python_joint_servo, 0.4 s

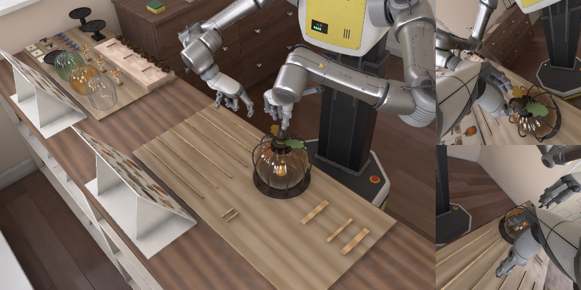R joints 42 46 -28 118 95 -90 -34, 523 -142 977, -3 -1 -100, -21 98 0, 104, tips 9 -10 133, 25 112 135, 6 113 135, -11 44 71. L joints 68 44 -46 104 112 -88 -51, 557 73 1046, 1 3 -100, 56 83 2, 37, tips 14 -24 134, 26 -77 136, 7 -77 135, -11 -45 67. Torso joints 738. Base. Camera 1386 620 1903, -51 -51 -69, -63 77 -10
right.servo_j([0.742, 0.796, -0.494, 2.067, 1.663, -1.572, -0.594])
right.gripper.move(0.104)
right.move_thumb(0.009, -0.010, 0.133)
right.move_index(0.025, 0.112, 0.135)
right.move_middle(0.006, 0.113, 0.135)
right.move_ring(-0.011, 0.044, 0.071)
left.servo_j([1.183, 0.772, -0.808, 1.817, 1.959, -1.543, -0.889])
left.gripper.move(0.037)
left.move_thumb(0.014, -0.024, 0.134)
left.move_index(0.026, -0.077, 0.136)
left.move_middle(0.007, -0.077, 0.135)
left.move_ring(-0.011, -0.045, 0.067)
torso.move(0.738)
base.move(0.000, 0.000, 0.000)

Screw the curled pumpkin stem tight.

right.servo_j([0.742, 0.795, -0.495, 2.065, 1.663, -1.572, -0.594])
right.move_thumb(0.009, -0.009, 0.133)
left.servo_j([1.121, 0.847, -0.695, 1.724, 2.145, -1.597, -1.002])
left.gripper.move(0.036)
left.move_thumb(0.014, -0.025, 0.134)
left.move_index(0.025, -0.077, 0.135)
left.move_middle(0.007, -0.076, 0.135)
left.move_ring(-0.011, -0.044, 0.070)
